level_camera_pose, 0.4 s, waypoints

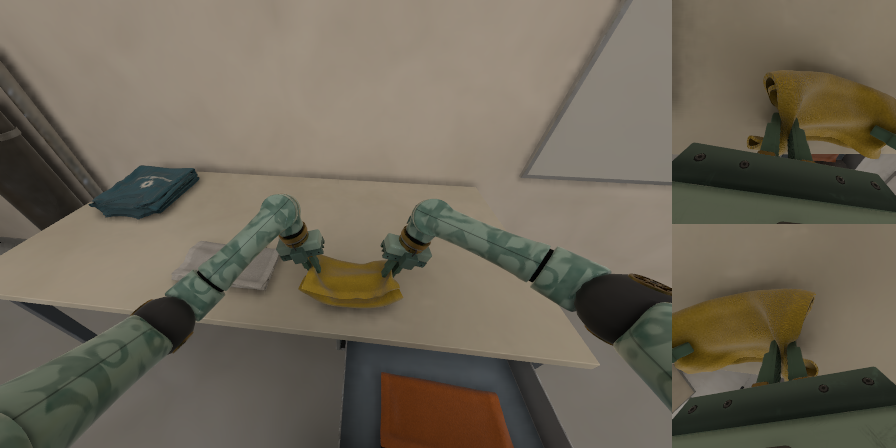R 145 501 386, -30 95 1, 95 30 -3, 10. L -61 501 401, 30 96 -1, 95 -30 -3, 11. Base. Head 7 40. Camera 1401, 0 64 77, 100 0 0
R536625346470595501595530497010 L485625350530596499595470497011 B500500500 E500500

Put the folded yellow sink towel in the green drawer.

R561624316471596501595529493003 L510624322529596497595471493008 E501500
